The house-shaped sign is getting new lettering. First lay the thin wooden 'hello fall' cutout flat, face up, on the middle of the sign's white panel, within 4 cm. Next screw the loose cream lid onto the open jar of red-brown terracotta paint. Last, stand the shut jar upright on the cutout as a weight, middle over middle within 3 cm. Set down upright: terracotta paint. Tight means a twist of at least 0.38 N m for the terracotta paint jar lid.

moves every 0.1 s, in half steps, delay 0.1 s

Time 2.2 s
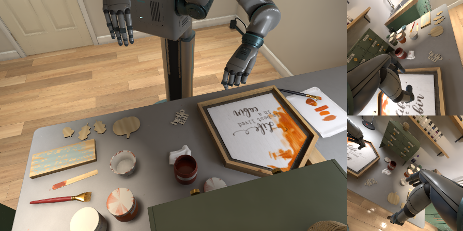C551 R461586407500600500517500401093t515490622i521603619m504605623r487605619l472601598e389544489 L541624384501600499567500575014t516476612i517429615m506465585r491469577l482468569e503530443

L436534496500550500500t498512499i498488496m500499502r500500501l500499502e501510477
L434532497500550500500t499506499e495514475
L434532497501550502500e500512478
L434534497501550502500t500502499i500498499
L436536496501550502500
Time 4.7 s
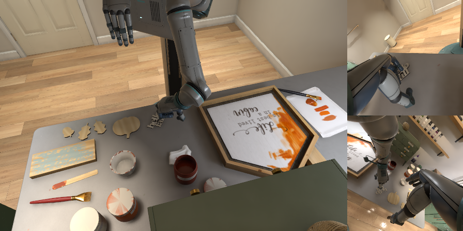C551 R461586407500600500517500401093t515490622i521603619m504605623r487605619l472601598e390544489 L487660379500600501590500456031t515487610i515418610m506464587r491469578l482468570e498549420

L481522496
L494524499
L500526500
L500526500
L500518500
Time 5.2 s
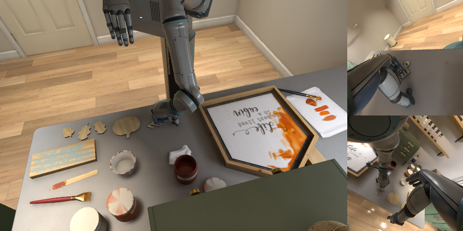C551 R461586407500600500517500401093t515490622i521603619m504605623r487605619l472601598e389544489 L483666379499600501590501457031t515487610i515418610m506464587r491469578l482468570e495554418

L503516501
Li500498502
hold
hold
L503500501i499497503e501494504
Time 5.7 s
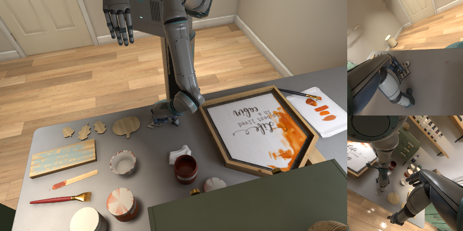C551 R461586408500600500517500401093t515490622i521603619m504605623r487605619l472601598e389544489 L483666379498600501590502457031t515487610i515419609m506464587r491469578l482468570e496555417

L502482499
L487470499499494496500i500497502
L470466499498490497500i500501500
L461476500499488498500i500501499
L463488499500488500500i500502499
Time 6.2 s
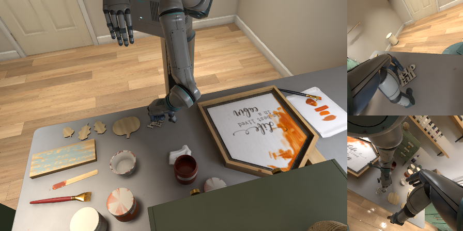C551 R461585408500600500517500401093t515490622i521603619m504605623r487605619l472601598e390544489 L479660378500600500592500461032t515487610i515416611m506464587r491469578l482468570e494551421

L476498497500492500500
L492500498
hold
hold
L496512498
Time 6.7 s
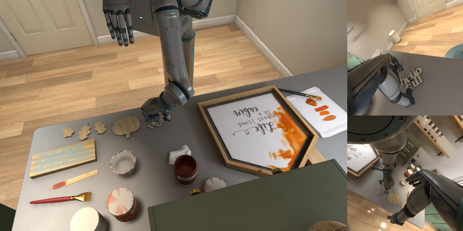C551 R461586407500600500517500401093t515490622i521603619m504605623r487605619l472601598e390544489 L475659378500600500594500465031t515487610i515418611m506464587r491469578l482468570e491550423

L492526496500502500500
L493528497
L497524499
L500520500
L500518500
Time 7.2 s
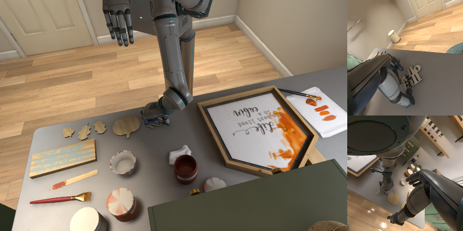C551 R461586407500600500517500401093t515490622i521603619m504605623r487605619l472601598e389544489 L474665378500600500594500465031t515487610i515418611m506464587r491469578l482468570e490554420

L500512500
hold
hold
L500510500t501495497i501505495
hold
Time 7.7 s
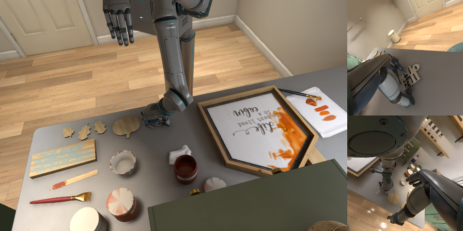C551 R461585408500600500517500401093t515490622i521603619m504605623r487605619l472601598e389544489 L474666378500600500594500465031t515487609i515418610m506464587r491469578l482468570e490555419

L500512500
Lt502496498i501503499
L498508501t502496498i501505500
Lt501496498
Lt500496499i500505501
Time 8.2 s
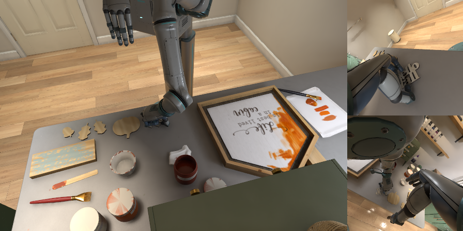C551 R461585408500600500517500401093t515490622i521603619m504605623r487605619l472601598e389544489 L474668378500600500594500465020t517479605i517425605m506464587r491469578l482468570e490556419

Lt500498500i500502500l501500500
Lt500496500i500504499m500502496r500501496l501501497
L503506501l502501496
L503496501t500496499i500504499m500502496r500501496
L503488501m500502496r500501496l502500496
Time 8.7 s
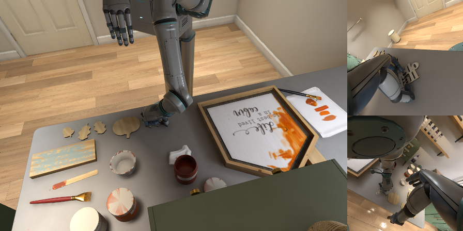C551 R461586407500600500517500401093t515490622i521603619m504605623r487605619l472601598e389544489 L474667378500600500594500465017t517478605i517426605m506466583r492470575l483469566e490555419

L500482500m500502496r500501496l501501496
L500480500i500504499m500501496r500501496l501501496
L500488500i501505499m500501496r500501496l501500496
Lm500501496r500501496
hold
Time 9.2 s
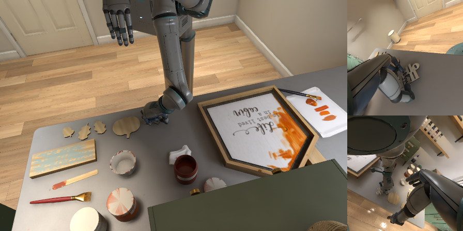C551 R461586407500600500517500401093t515490622i521603619m504605623r487605619l472601598e389544489 L474664378500600500594500465016t517478605i517427605m507468577r492471569l484469560e490553421

Lt500496499m500500497r500500496l500500499
L500496500500498500500
L500474500500486500500
L502450499500472500500
L512440499500462500500
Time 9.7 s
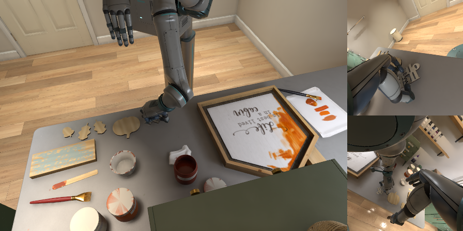C551 R461586407500600500517500401093t515490622i521603619m504605623r487605619l472601598e389544489 L474659377500600500597500475016t516478605i517427605m507468574r492471567l483469559e489549425

L527444501500456500500e507456541
L551462496500452500500
L571484494500452500500
L583498493500452500500
L586500494500452500500
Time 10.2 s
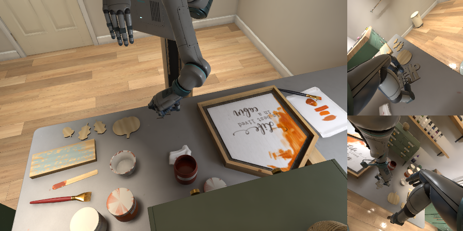C551 R461586407500600500517500401093t515490622i521603619m504605623r487605619l472601598e389544489 L489650377499600500598500518016t516478605i517427605m507468574r492471567l483469559e493541431

L588502493499454498500
L588500493499454498500
L589502494502452499500
L586502494500452500500
L588502493499452498500
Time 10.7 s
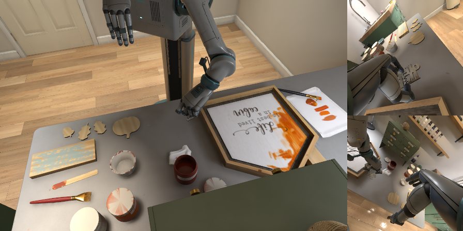C551 R461586407500600500517500401093t515490622i521603619m504605623r487605619l472601598e389544489 L513651375499600500580501559016t516478605i517427605m507468574r492471567l483469559e499540429

L589500494501452497500
L587500496501454497500
L588502493499454498500
L588502493499452498500
L588502493499452498500
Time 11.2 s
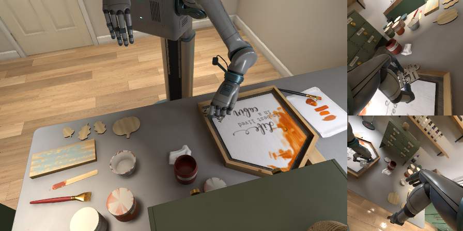C551 R461586407500600500517500401093t515490622i521603619m504605623r487605619l472601598e389544489 L537651373499600500547500588016t516478605i517427605m507468574r492471567l483469559e503542425

L589502494501452497500
L588500493499452498500
L588500493499452498500
L588502493499452498500e517518479
L580510493501454497500e516522477
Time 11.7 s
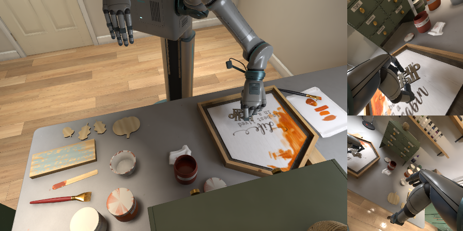C551 R461586407500600500517500401093t515490622i521603619m504605623r487605619l472601598e389544489 L562651372499600500503500600016t516478605i517427605m507468574r492471567l483469559e508546419

L570520495501456497500t501496499m500500499r500499498
L541532496499462498500
L515540497499470498500
L502536499500482500500
L497528499t500497500i500503499
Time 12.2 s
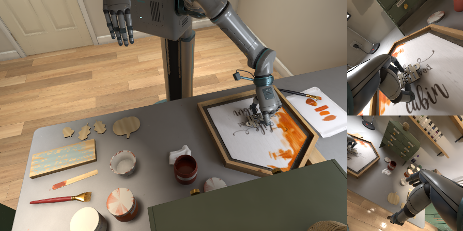C551 R461586407500600500517500401093t515490622i521603619m504605623r487605619l472601598e389544489 L572659371500600500473500596016t517478605i517427605m507468573r492471566l483469559e508553414

L498516501t500499500i500501500r500500499
Lt500501500i500499500r500501500
Lt500503501i500496500r500501500
L499500498t499505502i499494500r500500499
Lt498508504i498493505m500499506r500500503l500500502
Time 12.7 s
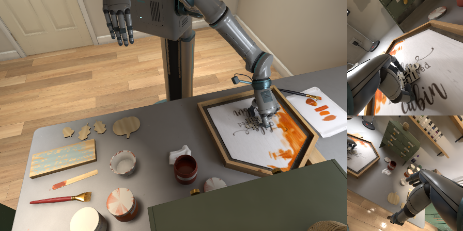C551 R461586407500600500517500401093t515490622i521603619m504605623r487605619l472601598e389544489 L572662371499600500471500596019t517480606i517424605m507468573r492471567l483469559e508555412

Lt498506503m500498509l499499508
Li499497503m500497509r499498509
Lt500503500m500497508l500500504
L500502500t500502500i500497501l500499502
Lm500499504r500499503l500499505
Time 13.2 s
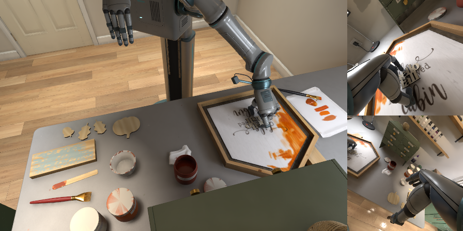C551 R461586408500600500517500401093t515490622i521603619m504605623r487605619l472601598e389544489 L571661371499600500472500596030t515487609i515420609m507465584r492469575l482469566e508555412

L500500500
hold
L500498500t500499500i499498500
L500494500t500501501i499497502
L500486500i500499501
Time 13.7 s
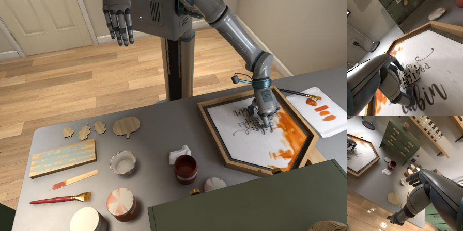C551 R461586407500600500517500401093t515490622i521603619m504605623r487605619l472601598e389544489 L571661371499600500472500596032t515487609i515417610m507464587r492469578l482468570e508555412

L500480500i500500501
L502486499i500501500e517472515
Le544460521
Le557456526
Le558460528
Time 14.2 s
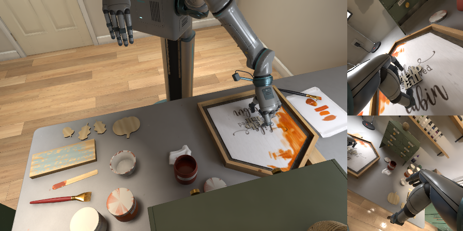C551 R461586407500600500517500401093t515490622i521603619m504605623r487605619l472601598e389544489 L572658371500600500471500596033t515488610i515417611m507464587r492469578l482468570e512549416

Le558464528
L497496499t500502504i500497505e549470529
L487478492500498500500t500512511i500487509
L473456482502496499500t499520511i501481506
L458436471502494499500t500518507i501485502
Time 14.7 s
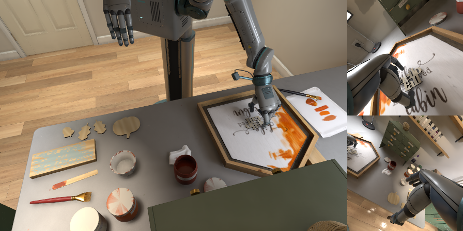C551 R461586407500600500517500401093t515490622i521603619m504605623r487605619l472601598e389544489 L570655370499600500470500596044t516495618i514408619m507464587r492469578l482468570e524540423

L446428464500492500500t502510502e513448571
L435440455500490500500t502504500e548458569
L425460445500490500500t500501500
L417480436499490498500t498501500
L410494434500490500500e497512475
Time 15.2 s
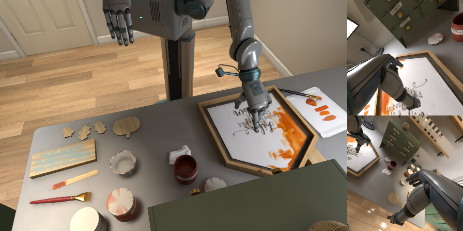C551 R461585408500600500517500401093t515490622i521603619m504605623r487605619l472601598e389544489 L553639358499600500462500593064t516510622i515397619m507464587r492469578l482468570e531530439

L407502436502490499500e473518461
L411502438500490500500e461522459
L411502438500492500500e458528456
L411502435500492500500e460532457
L409504436499490498500e459536455
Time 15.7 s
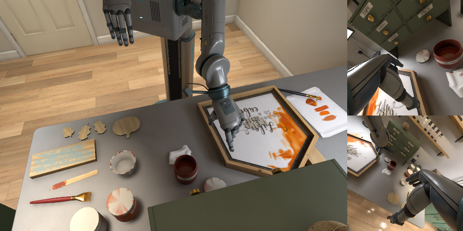C551 R461586408500600500517500401093t515490622i521603619m504605623r487605619l472601598e390544489 L526639339500600501453499588065t515510622i515397619m507464587r492469578l482468570e523537427

L411504438499490498500
L414502440498492501500
L425502448498494501500
L443500460498494501500
L463500472
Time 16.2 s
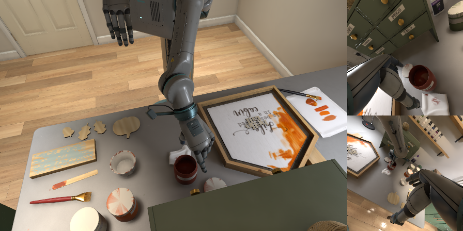C551 R461586407500600500517500401093t515490622i521603619m504605623r487605619l472601598e390544489 L506640325500600501447499585065t515510622i515397619m507464587r492469578l482468570e514546418

L484500487
L495500496
hold
hold
hold
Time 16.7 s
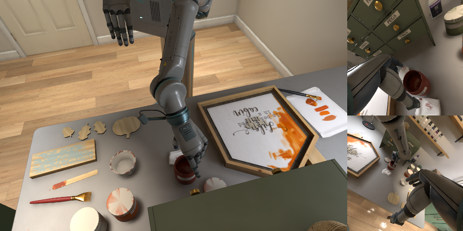C551 R461586407500600500517500401093t515490622i521603619m504605623r487605619l472601598e389544489 L502640322499600500446500584065t515510622i515397619m507464587r492469578l482468570e511549416

Li501500500m499498504
Li504500500m498486520
Li507499500m498463533
Li506499500m500443530
Li504500500m501451516
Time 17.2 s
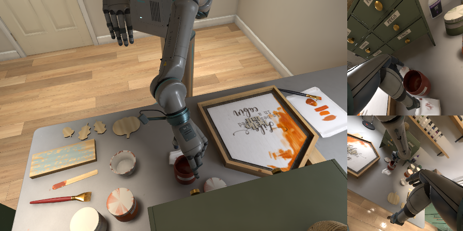C551 R461586407500600500517500401093t515490622i521603619m504605623r487605619l472601598e389544489 L502640322499600500446500584077t515510622i521396619m504441614r492469578l482468570e511549416

Lm502465503
hold
Lm501492500
L500502500
L495516496
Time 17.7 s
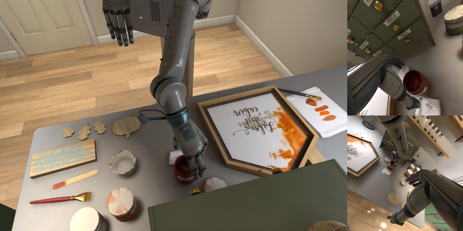C551 R461586407500600500517500401093t515490622i521603619m504605623r487605619l472601598e389544489 L502640322499600500446500584093t515510622i523397619m506395623r492469578l482468570e511549416

L493532493t500495500i501504502m500505500
L494538495
L498538497
L500536500e494520487
L500530500e496516491
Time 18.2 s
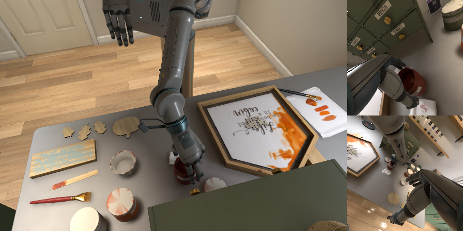C551 R461586407500600500517500401093t515490622i521603619m504605623r487605619l472601598e389544489 L501649321499600500446499584090t515505622i524401620m506400623r492469578l482468570e509553413

L500518500e495510493
L500506500e496504498
Le500500500
Lt500495500i500505501m500505500
hold
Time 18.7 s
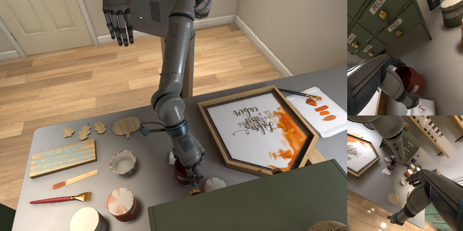C551 R461586407500600500517500401093t515490622i521603619m504605623r487605619l472601598e390544489 L501652321499600500446500584088t515504622i524402621m506401623r492469578l482468570e508555412

Li500503501m500505500
Lt500495500i500506501m500505500
Li500513501m500505500
Lt500496500i500511501m500505500
Lt500496500i500504501m500505500
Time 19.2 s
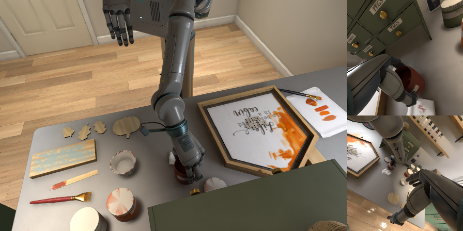C551 R461586407500600500517500401093t515490622i521603619m504605623r487605619l472601598e389544489 L501652321499600500446500584073t515498622i524413623m506408623r492469578l482468570e508555412

Lt500501500m500505500
Li499501500m500505500
Li499500500m500505500
Li499498500m500501500
Lt500490500i500503500m500504499r500500499l501500499
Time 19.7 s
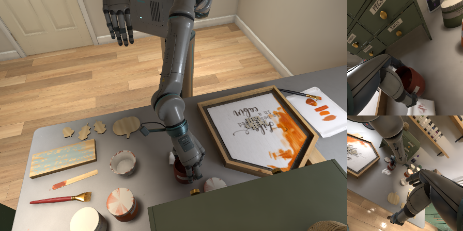C551 R461586407500600500517500401093t515490622i521603619m504605623r487605619l472601598e389544489 L501652321499600500446500584072t515500622i524411623m506414623r492469578l482468570e508555412

Lt501480500i499509501m500508499r500501496l501501497
Lt501473498i499513501m500513498l502501496
Lr500501496l502501496
Lt501473497i499514500m500514498r500501496l502500496
Li499513500r500501496l501501496
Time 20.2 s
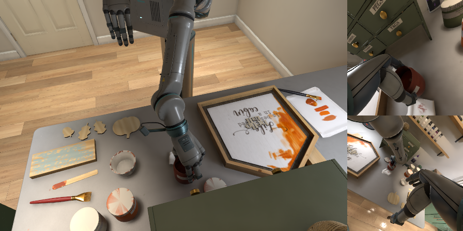C551 R461586407500600500517500401093t515490622i521603619m504605623r487605619l472601598e389544489 L501652321499600500446500584068t515497622i524414623m506415623r492470574l483469565e508555412

Lr500501496l501501496
Lm500514498r500501496l500501496
R497504499499500498500 L500498500t502473497r500501496
R489522498498506490500 L500480500r500501496l500500498
R476544497495512479500 L497460499r500501496l501499498
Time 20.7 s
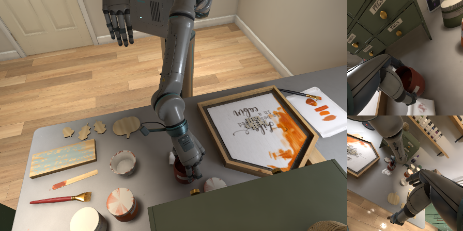C551 R460588407503600499515499401093t515490622i521603619m504605623r487605619l472601598e388546490 L501651321499600500446499584067t515497623i524414623m506415623r492471568l483470559e508555412

R466558497493514473500 L490450507499498498500
R462564497492516471500 L483452521r500500497l500499499
R463566496493516469500 L470468538
R466568497493516469500 L459486553e478468532
R468570493493516469500 L450496564t501473497r499499498e472470537
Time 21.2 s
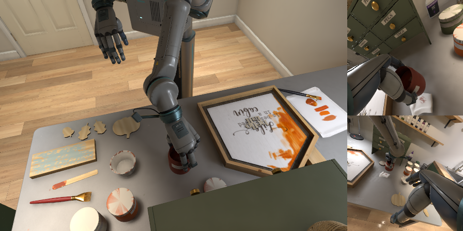C551 R453603406527596492501491400093t515490622i521603619m504605623r487605619l472602598e376556494 L496642327500600500445500584067t515497623i524414623m506415623r492472565l483469557e507548418

R472566488492518467500 L449496567
R476564483492518467500 L449498567
R480562478492516467500 L449498567
R487552478492514471500 L451502563
R492540479494514477500 L456508555e473490528
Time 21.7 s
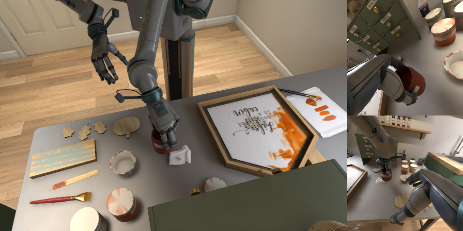C551 R447621400554582478481486403093t515490622i521603619m504605623r487605619l472602598e365576498 L481642347500600499446501584067t515497623i524414623m506415623r492471565l483469557e495540431

R496534476495512479500 L470522538
R499534474495512479500 L485534520
R499532471495512479500 L495536506
R501530470495512479500 L498530501
R503526469494512480500 L500522500
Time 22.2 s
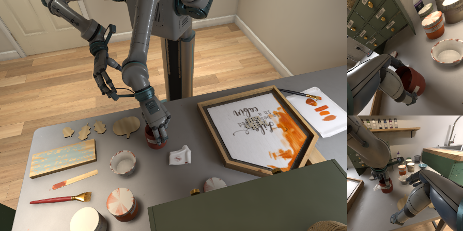C551 R447629392566569469468488406093t515490622i521603619m504605623r487605619l472602598e364589495 L477649352500600500445500584067t515497623i524414623m506415623r492471565l483469557e489543432

R507526471495510482500 L501520502t500480498i499509500m500511498
R507524468495510482500e508564487 Lt500493500i500503500m500504500r500500499
R507524468495510482500 L500502500t500501500i500499500m500499500r500499500
R507526468495510482500 Lt500503500i500497500m500497500r499500500
R507524468495510482500 Lt500501500i500500501m500500499r499500500
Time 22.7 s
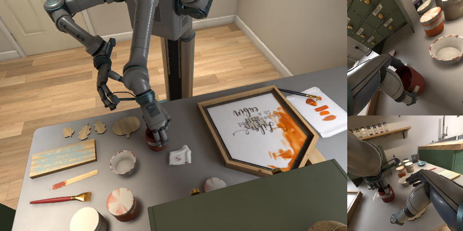C551 R449634384573556461459490409093t515490622i521603619m504605623r487605619l472602598e366602491 L477652352500600500445500584070t515498623i524412623m506413623r492471565l483469557e488544431

R510522469495510482500 L500498500t500502500i500499500m500499500r500500499
R509524467495510482500 L500494500t500505499i500495499m500492500r500500501l500500501
R512526468495510482500 L500486500t500514498i500485496m500484500r500499506l500501505
R514524471495510482500 L500474500t500503499i500492498m500493500r500499507l500501507
R517524471496510483500 L500460500t500506500i500491497m500490500l500500506
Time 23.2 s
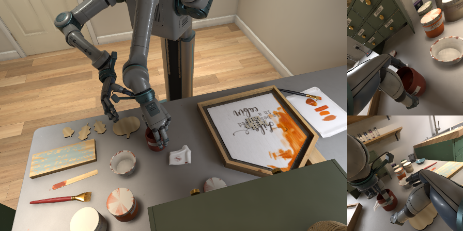C551 R453641375577540451449494414093t515490622i521603619m504605623r487605619l472602598e374620487 L477649352500600500446500584093t515509621i524400620m506401623r492470570l483470561e489542432

R519524472497510485500 L503452498r500498504l500499504e531476510
R524524471496508488500 L515454487500498500500t500503500r500499503l500499503
R527524472498506490500 L529466472500494500500r500499503
R531524474499504491500 L548478454500490500500r500500504l500498506
R532524476497504492500 L563488439500490500500
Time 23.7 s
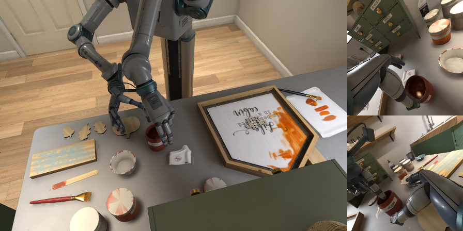C551 R458646368578531446444498417093t515490622i521603619m504605623r487605619l472602598e382630484 L481639348500600500443500582093t515510622i524396619m506395623r492469575l482469566e495539433

R530522477497504492500 L571494434500488500500l500499504e541518454
R528520481498504494500 L572498433500488500500
R516512489 L572502433500488500500
R505504497499502498500 L571502434500488500500
L569500435499488498500
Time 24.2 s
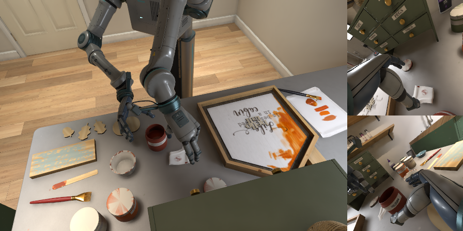C551 R465651363578526443441500419093t515490622i521603619m504605623r487605619l472602598e392637481 L501638330500600501434499575093t515510622i524396619m506395623r492469579l482468570e505544422

L571500434497488499500e537540459
L571510434498488501500
L569524438500488500500
L552546452499490498500
L535562466497490499500
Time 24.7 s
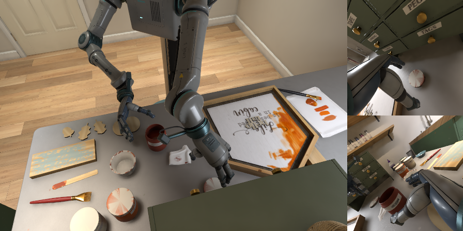C551 R465651363578526443441500419093t515490622i521603619m504605623r487605619l472602598e392638481 L520641313500600501426499567093t515510622i524396619m506395623r492469579l482468570e515557410

L520558479497492499500
L511544488497494499500
L505524494
hold
L500500500500500500500
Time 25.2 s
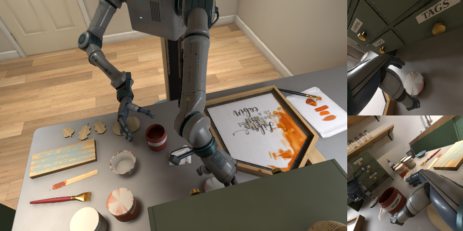C551 R465651363578526443441500419093t515490622i521603619m504605623r487605619l472602598e392638481 L524653309500600500422500563093t515510622i524396619m506395623r492469579l482468570e515569404

hold
hold
R516506489e520508491 L499518498t500496501i500504502m500504500
R531512478e536512482 L499534498t500493501i500503501m500503500r500500498l500500499
R538516474e543510478 L502538499t500494500i500504501m500504500r500500499l500500501
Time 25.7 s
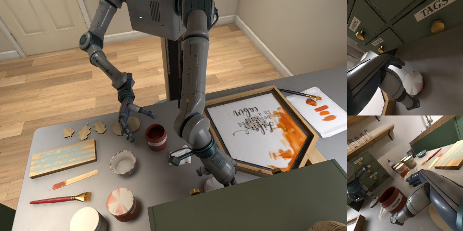C551 R467651362578526443441500419093t515490622i521603619m504605623r487605619l472602598e394638480 L524655309500600500422500563093t515508622i524398620m506397623r492469579l482468570e514570404

R536514475t500505500i500496501m500495500r500495500l500497502e541508479 L502534499i500503501m500504500l500500501
R531508478t500505501i500498501m500498500e537504479 L500528500t500498500i500501500m500502500l500500501
R528506481t500504500i500497501m500496500e533502482 L498524501t500490501i499505501m500506500r500501497l501500498
R525504480t500506501e532500483 L498516501t500499500i500498499m500501500r499500500l500499500
R523504481t500514501i500494501m500496500 L500506500t500491500i500505501m500506500r500500498l501500499
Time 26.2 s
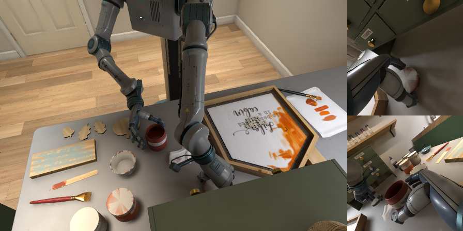C551 R476654355578526443441500419091t515495622i521600620m504601623r488600620l472599600e404640475 L524663308500600500422500563083t515501622i524403621m506403623r492469577l482468569e513576402

R514504488t500502500i500499500m500499500 Lt501503500i500500501m500499500r500500501l500500502
Rt500495499 Lt500503500
Lt500504500i500498500
Rt500501499i500482503m500495500r500495500l500496502 Lt500497500i500502501m500504500
R502500499t500503500 Li500504501
